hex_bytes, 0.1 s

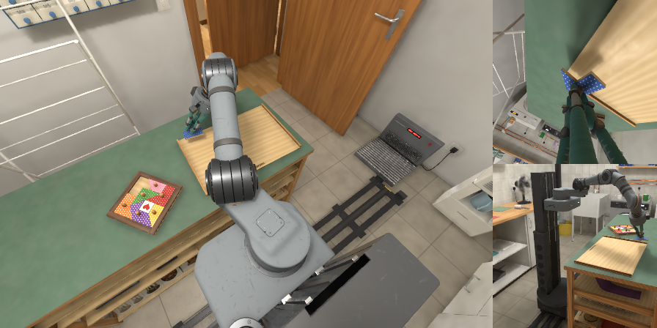R -256 744 666, -53 84 -16, 80 55 23, 17. Base. Camera 841, 0 84 54, 100 0 0

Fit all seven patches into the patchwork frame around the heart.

77E7778277C38C292CE61800800800
